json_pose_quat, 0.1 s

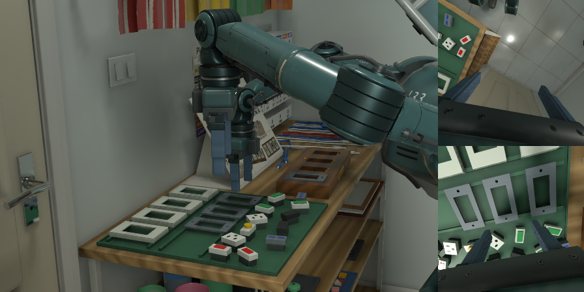R 459 -282 919, -1 0 -100, -31 -95 0, 76. L 462 207 1123, 0 0 -100, 0 100 0, 110. Base. Camera 373 1166 1396, 9 -96 -26, -100 -9 -3
{"right": {"position": [0.459, -0.282, 0.919], "rotation": [0.000, -0.988, 0.154, 0.003], "gripper": 0.076}, "left": {"position": [0.462, 0.207, 1.123], "rotation": [0.000, 0.000, 1.000, 0.001], "gripper": 0.110}, "base": [0.000, 0.000, 0.000]}

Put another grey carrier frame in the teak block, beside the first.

{"right": {"position": [0.499, -0.234, 0.919], "rotation": [0.004, -0.987, 0.159, 0.001]}, "left": {"position": [0.462, 0.207, 1.122], "rotation": [0.000, 0.000, 1.000, 0.000]}}
